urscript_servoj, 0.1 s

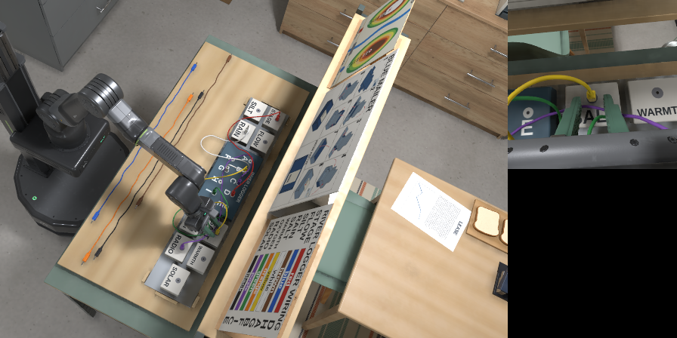R joints 9 42 58 7 46 -12, 765 -161 78, 57 -1 -82, -1 -100 0, 30. Torso joints 305. Base. Camera 859 -644 1667, -4 43 -90, 90 41 16
servoj([0.1611, 0.7261, 1.0144, 0.1203, 0.7980, -0.2081])
rq_move(186)
set_torso([0.305])
set_base([0.000, 0.000, 0.0000])

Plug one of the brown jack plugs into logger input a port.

servoj([0.1613, 0.7196, 1.0188, 0.1201, 0.8001, -0.2079])
set_base([0.000, 0.000, -0.0002])
